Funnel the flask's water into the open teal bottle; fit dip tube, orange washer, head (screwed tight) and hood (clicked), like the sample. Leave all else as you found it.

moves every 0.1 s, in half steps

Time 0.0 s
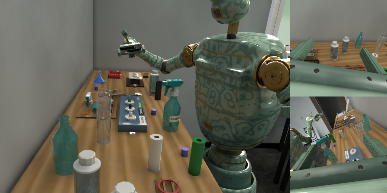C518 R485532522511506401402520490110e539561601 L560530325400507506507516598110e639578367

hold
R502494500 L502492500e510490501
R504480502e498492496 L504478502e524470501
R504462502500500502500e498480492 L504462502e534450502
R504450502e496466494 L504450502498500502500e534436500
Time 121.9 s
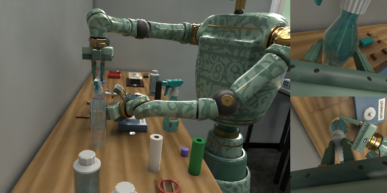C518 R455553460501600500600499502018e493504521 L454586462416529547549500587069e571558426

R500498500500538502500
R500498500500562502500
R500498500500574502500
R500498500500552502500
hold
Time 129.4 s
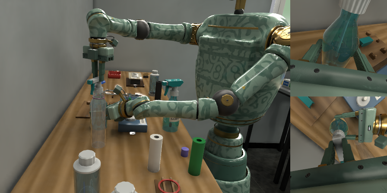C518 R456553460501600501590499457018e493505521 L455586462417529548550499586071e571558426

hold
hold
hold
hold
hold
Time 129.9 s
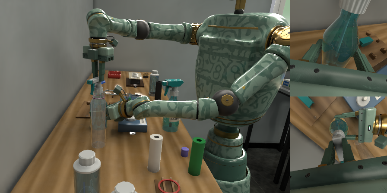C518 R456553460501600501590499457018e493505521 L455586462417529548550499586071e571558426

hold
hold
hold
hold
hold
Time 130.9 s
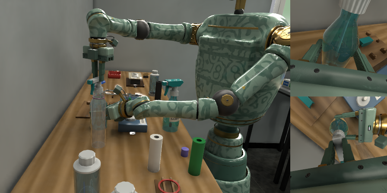C518 R456553460501600501590499457018e493505521 L455586462417529548550499586071e571558426

hold
hold
hold
hold
R500498500498504502528
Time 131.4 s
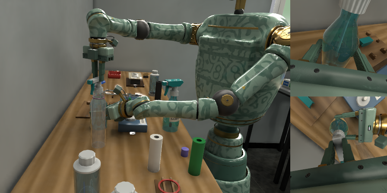C518 R456553460501600501590499457018e493505521 L455586462417529548550499586071e571558426

hold
hold
R500500500
hold
hold
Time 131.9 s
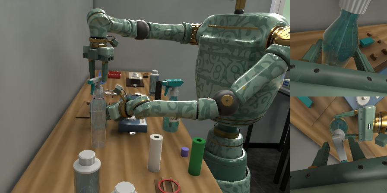C518 R455553460500600500590500456046e493505521 L454586462416529546548500587071e571558426

R500496502
R500480502
R500458502500498500500
R497440510500486500500
R497434522500468500500
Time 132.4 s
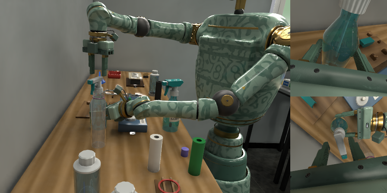C518 R455546461500600500591500459046e493501522 L454586462416528547549500587071e571558426

R494444532500440500500
R492464536500414500500
R492482534502400498500
R492494534502396498500
R492502534500396498500
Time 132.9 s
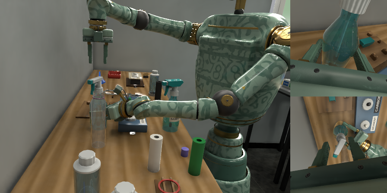C518 R453538469500600500595500531046e492493529 L454586462416529546549500587071e571558426

R492508536500396500500
R492516536500396500500
R492522534500396498500
R492528536500396498500
R492532536500398500500
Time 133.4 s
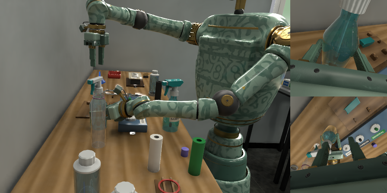C518 R451542478500600500531500595046e490493538 L454586462416529546549500587071e571558426

R492538538500398500500
R494544536500398498500e494524534
R494548534500400498500
R492552534500400500500
R492554534500400500500
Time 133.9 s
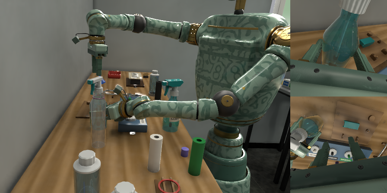C518 R449554487500600500444499583046e489498547 L454586462416529546548500587071e571559426

R494558532500402498500
R494564530500404498500
R494568530498408498500
R495572528498420500500
R495578528500434500500
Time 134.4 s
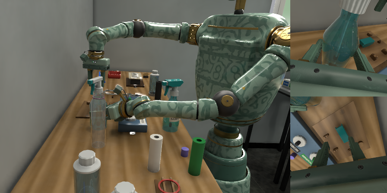C518 R447572495500600500401500514046e489505553 L454586462416529546548500587071e571559426

R497580524500454500500
R497572520500474500500
R499544512500490500500 L500500500
hold
hold
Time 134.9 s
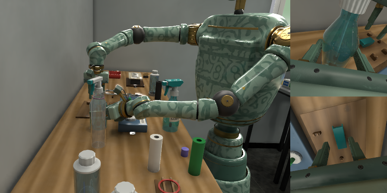C518 R446586499500600500400500491046e489512554 L454586462416529546548500587071e571559426

hold
hold
hold
hold
hold
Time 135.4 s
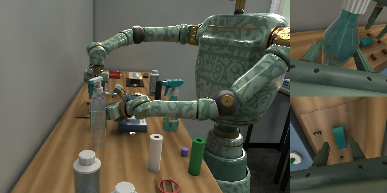C518 R446586499500600500400500491046e489512554 L454586462416529546548500587071e571559426

hold
hold
hold
hold
hold
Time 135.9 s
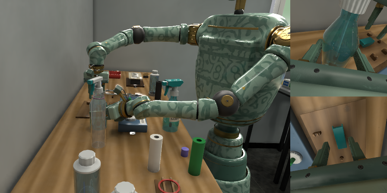C518 R446586499500600500400500492046e489512554 L454586462416529546548500587071e571559426

hold
hold
hold
hold
hold
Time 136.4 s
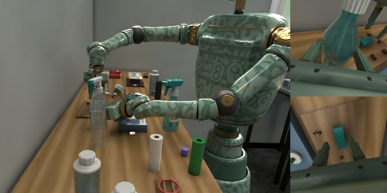C518 R446586499500600500400500492046e489512554 L454586462416529546548500587071e571559426

hold
hold
hold
hold
hold
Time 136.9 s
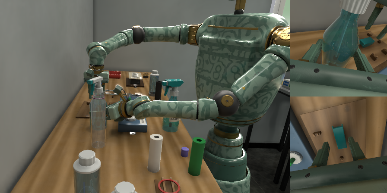C518 R446586499500600500400500492046e489512554 L454586462416529546548500587071e571559426

hold
hold
hold
hold
hold
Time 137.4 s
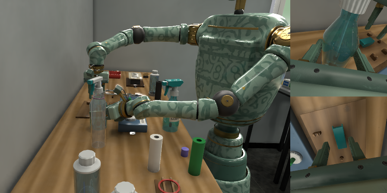C518 R446586499500600500400500492046e489512554 L454586462416529546548500587071e571559426

hold
hold
hold
hold
hold
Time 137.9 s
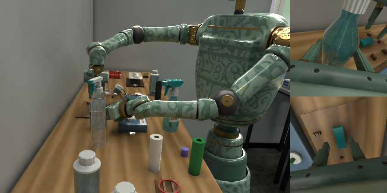C518 R446586499500600500400500492046e489512554 L454586462416529546548500587071e571559426

hold
hold
hold
hold
hold
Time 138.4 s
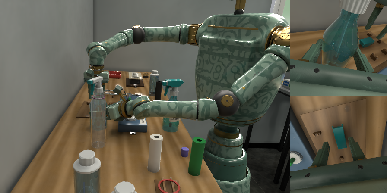C518 R446586499500600500400500492046e489512554 L454586462416529546548500587071e571559426

hold
hold
hold
hold
hold
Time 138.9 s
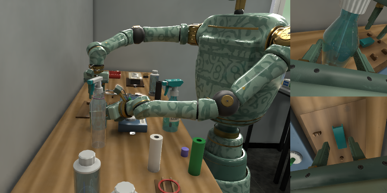C518 R446586499500600500400500492046e489512554 L454586462416529546548500587071e571559426

hold
hold
hold
hold
hold
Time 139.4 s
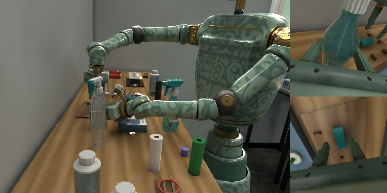C518 R446586499500600500400500492046e489512554 L454586462416529546548500587071e571559426

hold
hold
hold
hold
hold
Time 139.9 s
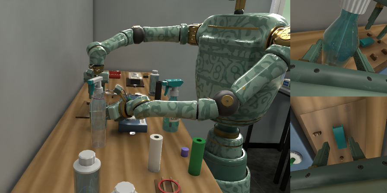C518 R446586499500600500400500492046e489512554 L454586462416529546548500587071e571559426

hold
hold
hold
hold
hold
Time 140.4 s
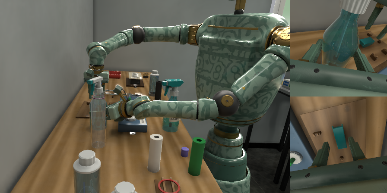C518 R446586499500600500400500492046e489512554 L454586462416529546548500587071e571559426

hold
hold
hold
R500502500
R498512500
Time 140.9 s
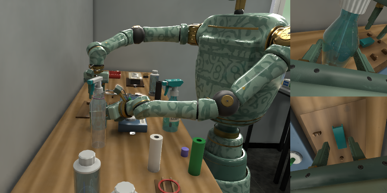C518 R446586499500600500400500492046e489512554 L454586462416529546548500587071e571559426

R498524500
R498532500
R498534500
R500534500
R500532500
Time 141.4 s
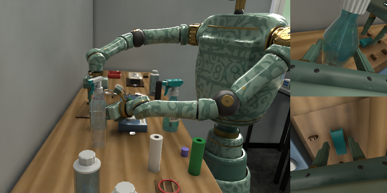C518 R445594499500600500400500492046e490517551 L454586462416529546548500587071e571559426

R500530500
R502526500
R502516500
hold
hold
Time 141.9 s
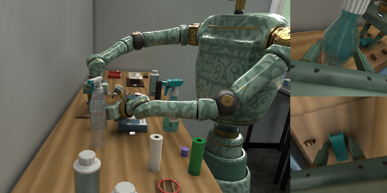C518 R445600499500600500400500492046e490520550 L454586462416529546548500587071e571559426

hold
hold
hold
hold
hold
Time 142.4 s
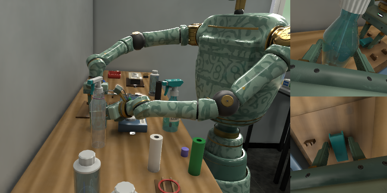C518 R445599499500600500400500492046e490520550 L454586462416529546548500587071e571559426

hold
hold
hold
hold
hold
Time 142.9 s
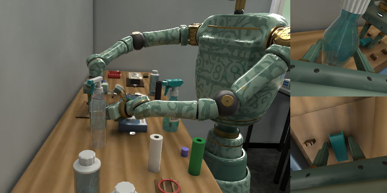C518 R445599499500600500400500492046e490520550 L454586462416529546548500587071e571559426

hold
hold
hold
R500500500
R500500500500500500472
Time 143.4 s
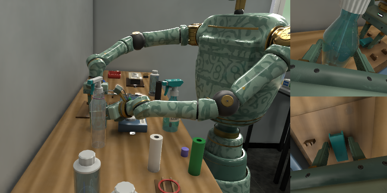C518 R445600499500600500400500492046e490520550 L454586462416529546548500587071e571559426

hold
hold
hold
hold
hold
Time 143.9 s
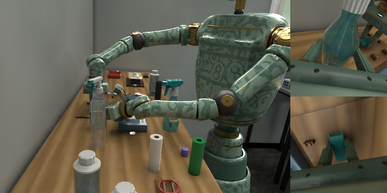C518 R445600499500600500400500492028e490520550 L454586462416529546548500587071e571559426

hold
hold
hold
hold
hold
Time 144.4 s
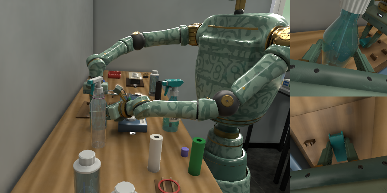C518 R445600499500600500400500492028e490520550 L454586462416529546548500587071e571559426

hold
hold
hold
hold
hold
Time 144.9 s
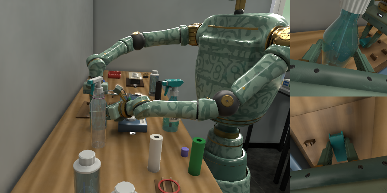C518 R445600499500600500400500492028e490520550 L454586462416529546548500587071e571559426

R500478500
R502454500
R514432499500504500500
R530418498500514500500
R542406492500534500500
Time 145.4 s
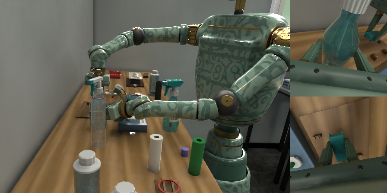C518 R448587499499600500400499496028e489513555 L454586462416529546549500587071e571559426

R551406487500556500500
R551414481500576500500
R547422479500588498500
R543432474500594498500
R542436470500598500500
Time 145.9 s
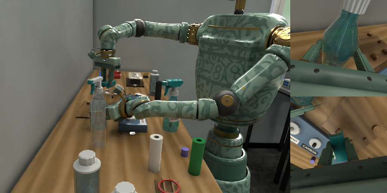C518 R460566494500600500419500558028e490503560 L454586462416529546548500587071e571559426

R542440466500600500500
R540444466500600500500
R536450462502600500500
R534452458500602500500
R530456456500602500500
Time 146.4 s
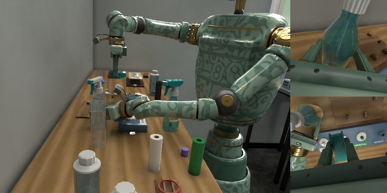C518 R470552484500600500496500600028e489500554 L454586462416529546549500587071e571559426

R528460457500602500500
R527464453500604500500
R523468453500604500500
R517472451500606500500
R513476451500604502500
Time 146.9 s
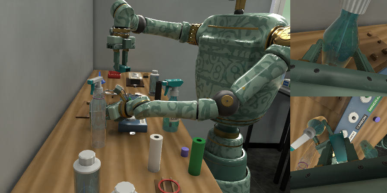C518 R476543473500600500577500563028e489499543 L454586462416528546548500587071e571559426

R509482450500602502500
R503486452500602500500
R496490454500596500500
R491492451500588502500
R479498449500570502500
